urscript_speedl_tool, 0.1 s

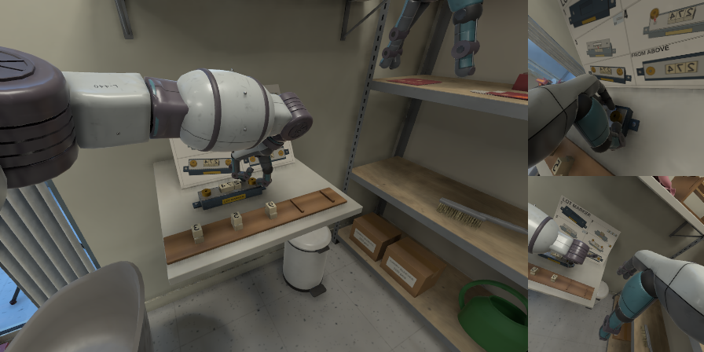R 266 25 425, 0 100 0, -30 0 96, 119, tips 21 -14 152, 30 130 154, 6 130 155. L -40 367 578, 0 100 0, 92 0 -38, 18, tips 24 -32 133, 25 -85 135, 9 -54 92. Camera 397, 0 51 86, 100 0 0

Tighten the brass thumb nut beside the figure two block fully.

speedl(in_tool([0.000, 0.001, 0.000, 0.00, 0.00, 0.00]), a=5) # right
rq_move(0) # right
set_thumb([0.000, 0.000, 0.000]) # right
set_index([0.000, 0.000, 0.000]) # right
set_middle([0.000, 0.000, 0.000]) # right
speedl(in_tool([0.000, -0.001, 0.000, 0.00, 0.00, 0.00]), a=5) # left
rq_move(228) # left
set_thumb([0.000, -0.025, 0.000]) # left
set_index([0.007, 0.025, 0.000]) # left
set_middle([0.000, 0.000, 0.000]) # left
